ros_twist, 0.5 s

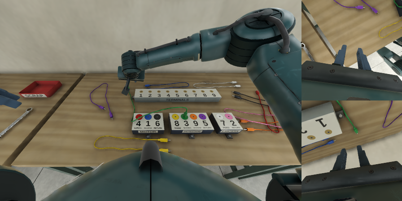R 563 101 122, 65 18 -74, -9 98 16, 29. L 324 421 209, 25 -22 -94, -67 -74 0, 30. Base. Head 0 46. Camera 110 0 429, 70 0 -72, 0 -100 0

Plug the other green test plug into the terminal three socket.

right_twist: {linear: {x: 0.025, y: 0.052, z: -0.091}, angular: {x: -0.26, y: -0.13, z: 0.25}}
right_gripper: {position: 0.029}
left_twist: {linear: {x: 0.000, y: 0.000, z: 0.000}, angular: {x: 0.00, y: 0.00, z: 0.00}}
left_gripper: {position: 0.030}
cmd_vel: {linear: {x: 0.000, y: 0.000}, angular: {z: 0.000}}
head: {pan: 0.00, tilt: 0.00}
